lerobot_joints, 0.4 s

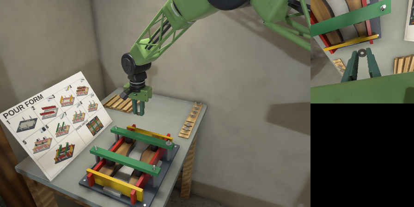R joints -4 64 69 0 46 -112, 1065 66 138, 0 0 -100, 90 43 0, 22. Torso joints 862. Base. Camera 417 516 663, 66 -55 -51, -65 -76 0
{"j1.pos": -3.7, "j2.pos": 64.0, "j3.pos": 69.4, "j4.pos": 0.0, "j5.pos": 46.5, "j6.pos": -112.0, "grip.pos": 22, "t1.pos": 861.6, "forward.pos": 0.0, "left.pos": 0.0, "turn_left.pos": 0.0}

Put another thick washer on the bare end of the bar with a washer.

{"j1.pos": -8.6, "j2.pos": 65.6, "j3.pos": 62.1, "j4.pos": 0.2, "j5.pos": 52.1, "j6.pos": -107.3, "grip.pos": 0, "t1.pos": 861.5, "forward.pos": 0.1, "left.pos": 0.1, "turn_left.pos": 0.0}
